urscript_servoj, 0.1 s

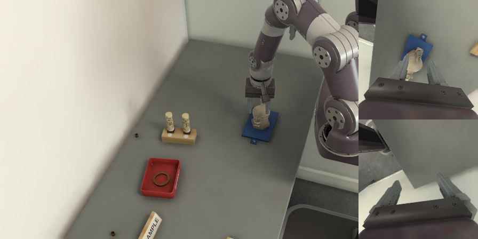R joints 43 10 31 123 1 16 61, 258 -371 183, 0 0 -100, 97 -25 0, 94. L joints -37 29 31 101 -1 18 -38, 344 -26 120, 1 0 -100, 97 24 1, 48. Torso joints 839. Base. Camera 95 1053 1215, 32 -62 -72, -92 -37 -9
servoj([0.7455, 0.1734, 0.5402, 2.1391, 0.0131, 0.2875, 1.0688]) # right
rq_move(1) # right
servoj([-0.6489, 0.5137, 0.5343, 1.7703, -0.0132, 0.3099, -0.6678]) # left
rq_move(125) # left
set_torso([0.839])
set_base([0.000, 0.000, 0.0000])

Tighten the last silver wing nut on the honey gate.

servoj([-0.7041, 0.5518, 0.5081, 1.7082, -0.0031, 0.3674, -0.1861]) # left
set_base([0.000, 0.000, -0.0001])
